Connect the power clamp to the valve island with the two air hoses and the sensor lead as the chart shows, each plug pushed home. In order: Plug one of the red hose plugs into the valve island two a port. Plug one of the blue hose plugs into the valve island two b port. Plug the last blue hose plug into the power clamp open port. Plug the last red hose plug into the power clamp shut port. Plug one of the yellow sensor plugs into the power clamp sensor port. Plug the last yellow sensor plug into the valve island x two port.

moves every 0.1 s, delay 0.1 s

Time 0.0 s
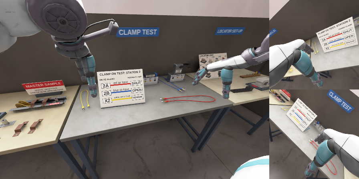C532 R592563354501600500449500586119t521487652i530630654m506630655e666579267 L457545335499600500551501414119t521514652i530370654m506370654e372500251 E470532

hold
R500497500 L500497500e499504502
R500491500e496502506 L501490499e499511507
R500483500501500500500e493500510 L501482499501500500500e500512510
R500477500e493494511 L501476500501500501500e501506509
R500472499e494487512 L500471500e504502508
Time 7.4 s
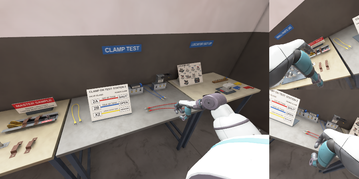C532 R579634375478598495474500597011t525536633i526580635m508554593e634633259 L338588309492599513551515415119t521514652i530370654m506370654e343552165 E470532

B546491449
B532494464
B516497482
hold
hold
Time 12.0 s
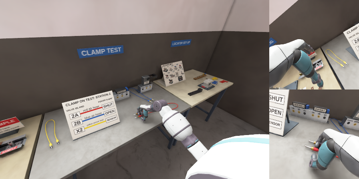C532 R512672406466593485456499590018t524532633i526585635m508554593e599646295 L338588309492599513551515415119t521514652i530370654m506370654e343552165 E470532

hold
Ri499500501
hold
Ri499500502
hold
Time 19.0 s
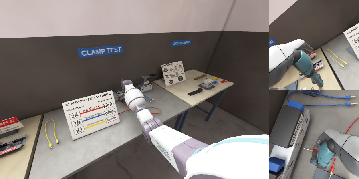C532 R461663449429570494565568534002t525541633i528570636m509556578e527623338 L338588309492599513551515415119t521514652i530370654m506370654e343552165 E470532

hold
hold
hold
R501503507
R501505513
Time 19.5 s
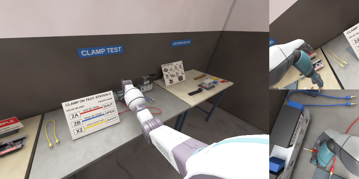C532 R461663449429570494565568534002t526541633i528570636m509556578e527623338 L338588309492599513551515415119t521514652i530370654m506370654e343552165 E470532

R500503514
R497502509t502510496i501491495
R496500507t502512495i501489494
R496500505t502508496i501493496
R497499505t502508497
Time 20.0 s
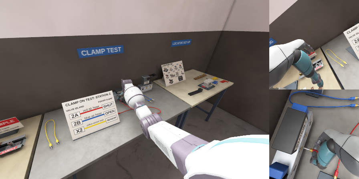C532 R460664454429570494565568534001t526542633i527570635m509556578e525618341 L338588309492599513551515415119t521514652i530370654m506370654e343552165 E470532

R498500504
R499500503
Rt502510495i501491495
Rt503512494i502489494
Rt503514493i503488493
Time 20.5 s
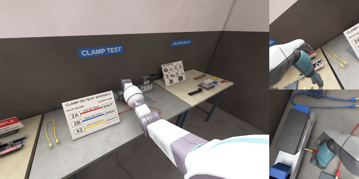C532 R459664456429570494565568534001t525541633i527570635m509556578e524616343 L338588309492599513551515415119t521514652i530370654m506370654e343552165 E470532

R499500501t503517492i503485492
R497498503t503518490i502483490
R495494505i501483490
R495494507t503517491i501485491
R495496507i500484491
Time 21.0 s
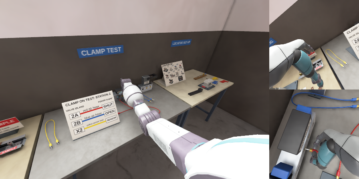C532 R458663457429570493565568533001t526542633i530569635m509556578e523614343 L338588309492599513551515415119t521514652i530370654m506370654e343552164 E470532

R496499506t503518490
R497501506
hold
hold
hold
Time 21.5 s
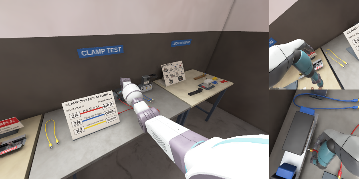C532 R456662459429570494565568533000t525542633i528569635m509556578e521610346 L338588309492599513551515415119t521514652i530370654m506370654e343552165 E470532

hold
Rt502509496i501491496
R501501500t500499500i500499500
R503501495i500501500
R505501490
R506503487t500500499i500501499
R505503487t500499500
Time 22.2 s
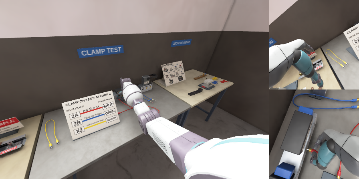C532 R457662457429570494565568534003t526540633i528571636m509556578e522614344 L338588309492599513551515415119t521514652i530370654m506370654e343552164 E470532

R503502491t500495500i500505500m500500501
Rt499494500i498509500m500499506
Rt499496500m500498509
R499501501t499500501m500498509
Ri500497500m500499509
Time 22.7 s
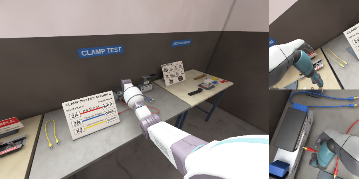C532 R459663454429570494565568534012t525535633i527579635m509555584e524618341 L338588309492599513551515415119t521514652i530370654m506370654e343552165 E470532

Rt499505500i500495500m500500506
Rt500506500i501495500
Ri501495500
Ri500495500
Rt500502500i500495500
